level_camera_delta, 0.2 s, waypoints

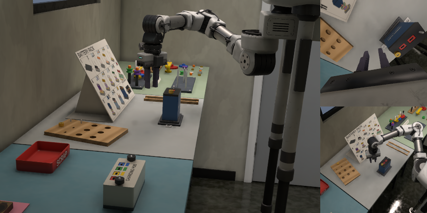R -16 387 1641, 1 100 0, 74 0 67, 28. Base. Camera 548, 1 28 96, 100 -4 0

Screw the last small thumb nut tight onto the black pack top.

R439511481499464501504 B500500500
